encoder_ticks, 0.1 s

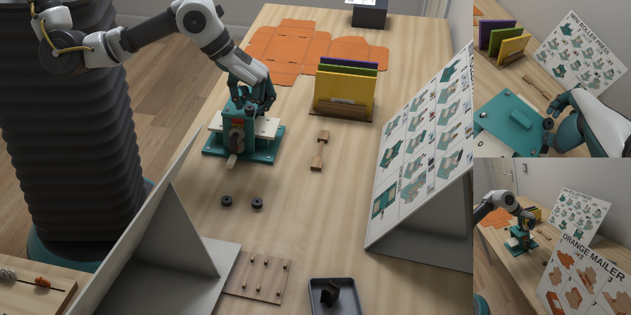R joints 20 26 94 19 -78 11, 531 -402 138, -1 -1 -100, 99 -17 -1, 30, tips 15 25 124, 24 69 125, 6 70 125, -10 40 66, -22 40 59. Torso joints 428. Base. Camera 522 -1340 720, -2 79 -61, 100 1 -1
2275,2349,3121,2268,1164,2169,30,15,25,124,24,69,125,6,70,125,-10,40,66,-22,40,59,428,0,0,2048

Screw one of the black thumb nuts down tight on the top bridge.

2292,2432,3081,2535,1183,1885,25,15,29,124,24,65,125,6,66,125,-10,40,66,-21,39,60,428,0,0,2048
